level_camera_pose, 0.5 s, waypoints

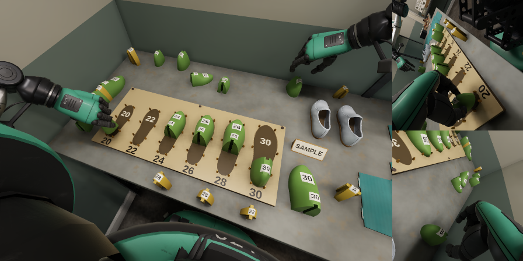R 326 385 458, 5 94 34, -99 -1 17, 32, tips 15 15 124, 15 78 125, 6 44 74, -10 40 66, -22 39 60. L -287 421 298, 13 94 33, -93 0 36, 11, tips 16 -29 124, 16 -64 125, 7 -45 63, -10 -43 56, -22 -41 51. Base. Head 20 51. Camera 466, -4 85 53, 100 4 0
R582596365505594534401499517032t500500500i500500500m500500500r500500500l500500500 L428605324513594533407500536011t500500500i500500500m500500500r500500500l500500500 B500500500 E500500

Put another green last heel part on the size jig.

R582596365505594534401499517031m500499500r500501500 L429607325513593534407499537000t502478492i503521492l501501501 E500499
